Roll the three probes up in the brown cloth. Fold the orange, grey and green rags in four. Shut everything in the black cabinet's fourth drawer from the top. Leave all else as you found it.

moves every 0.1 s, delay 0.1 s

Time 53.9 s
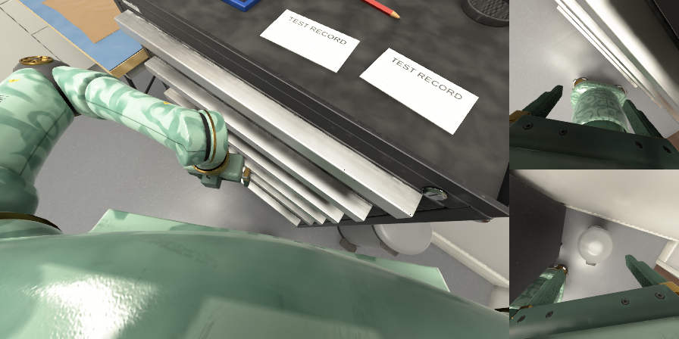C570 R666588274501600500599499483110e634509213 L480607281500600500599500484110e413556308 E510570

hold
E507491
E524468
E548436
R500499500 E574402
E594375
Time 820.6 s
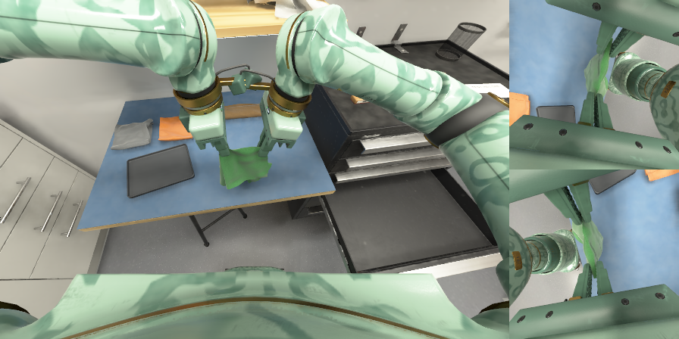C558 R505577310475597498487499599010e587547301 L484574307512599502515500401004e406513297 E500558

R505498497500494490500 L505504492501496497500
R504498497500496493500 L504503493500497498500
hold
R500499499500499499500
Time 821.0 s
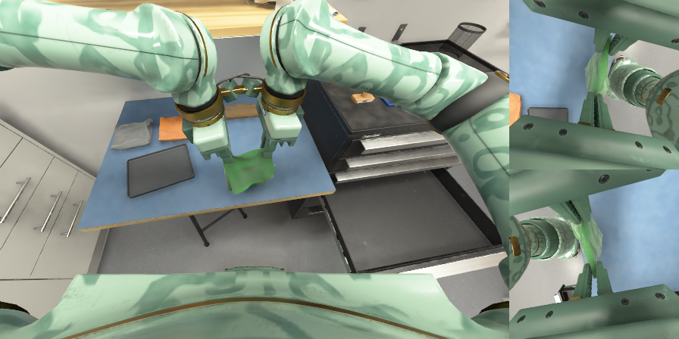C558 R507577309488599497480500598010e583540303 L486576305515599503520500402004e406514297 E500558

hold
hold
hold
hold
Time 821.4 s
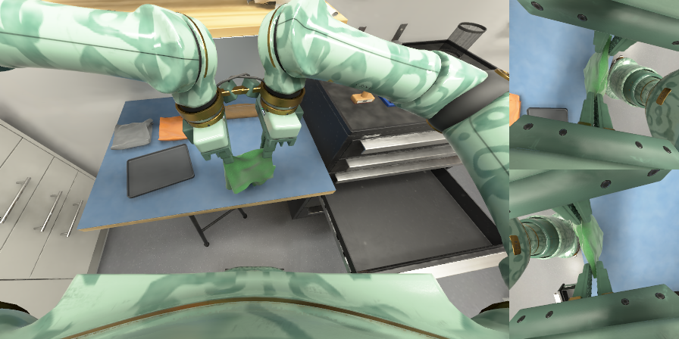C558 R507577309488599497479500598010e583540303 L486576305515599503520500402004e406515297 E500558

hold
hold
hold
hold
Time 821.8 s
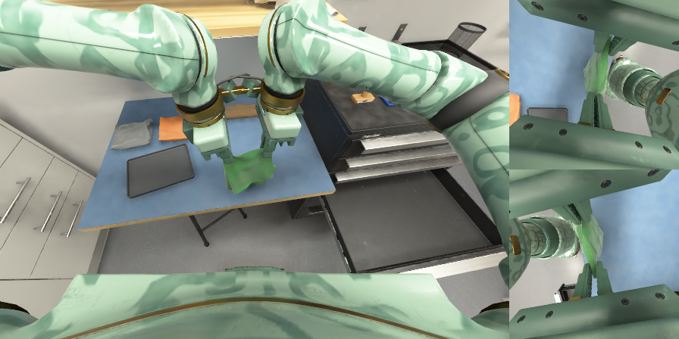C558 R507577309488599497479500598010e583540303 L486576305515599503520500402004e406515297 E500558

hold
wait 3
R500502502 L500502501500499500500
R499505504500499500500 L499505502500498500500
R498509507499497500500 L498509505500497499500
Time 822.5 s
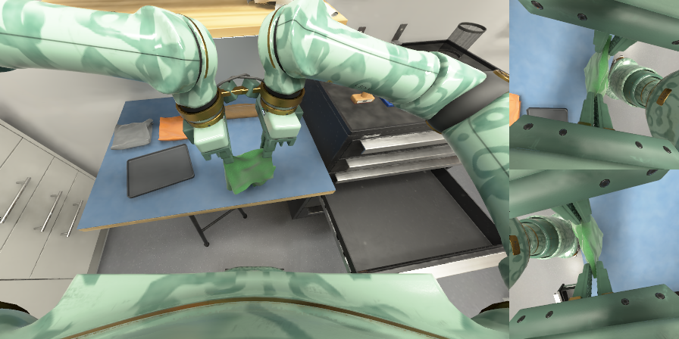C558 R507577310488599497479500598010e583540304 L486577305515599503521499402004e406515297 E500558

R497511509499496500500 L498511506499496499500
R497513509499497500500 L498513507499496500500
R498513509499498499500 L498513507499497500500
R499513508499499499500 L498514506498498499500
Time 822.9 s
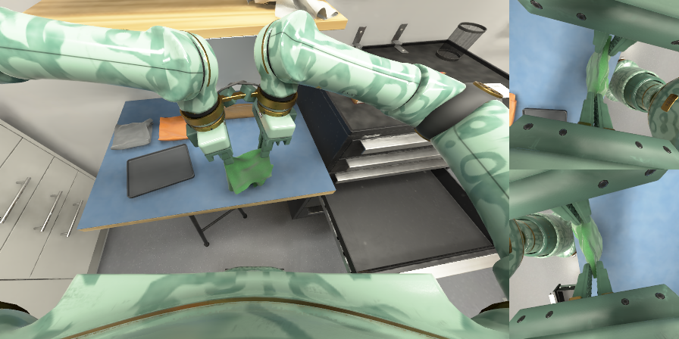C558 R506582313489599495475502597010e581544303 L485582308515599502526498403004e405518298 E500558

R498513507498499500500 L498514506498499499500
R497514506498500500500 L498514506498500499500
R498514507498500499500e494513498 L498513507498499499500
R498514507 L498513507
